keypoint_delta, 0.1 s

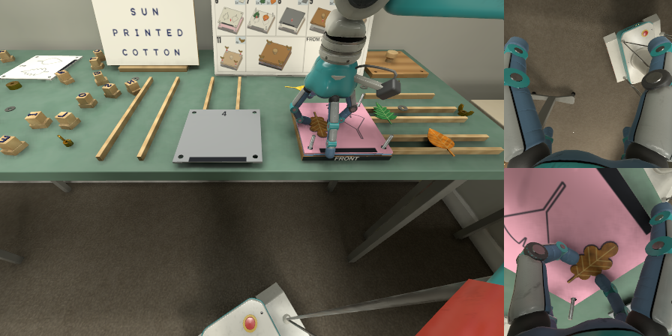R 133 254 329, 1 100 0, -100 1 0, 32, tips 0 -23 111, 89 0 114, 0 22 111, -92 0 112. L -407 146 -60, 0 100 0, 61 0 79, 126, tips 0 86 115, 86 0 115, 0 -85 115, -85 0 115. Base. Head -30 50. Camera 1075, 0 77 64, 100 0 0

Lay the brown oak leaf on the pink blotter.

R500500500485500500515500500t500501499i500500500m500498499r500500500 Lt500500500i499500500m500501500r501500500 B500500500
